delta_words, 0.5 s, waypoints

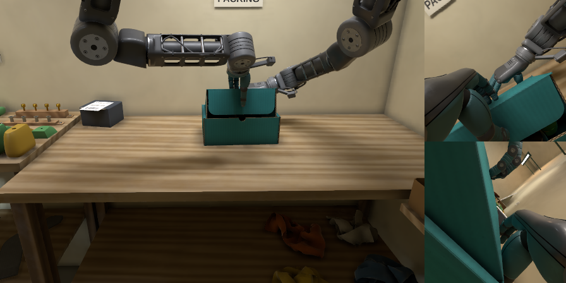R 102 336 1142, -48 87 14, -88 -46 -15, 62, tips 15 8 124, 21 86 125, 4 86 125, -13 86 121. L 94 247 1005, 6 96 28, 5 27 -96, 54, tips 15 -10 124, 21 -79 125, 4 -80 124, -12 -78 122. Base. Camera 397, 0 37 93, 100 0 0

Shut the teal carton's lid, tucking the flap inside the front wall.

R down 1 near 1 tipaway 0 open 1t501499501i500499500m500500500r500500501 L right 1 down 23 near 17 tipnear 2 close 12t499497500i501500500m501499501r500500500 B500500500
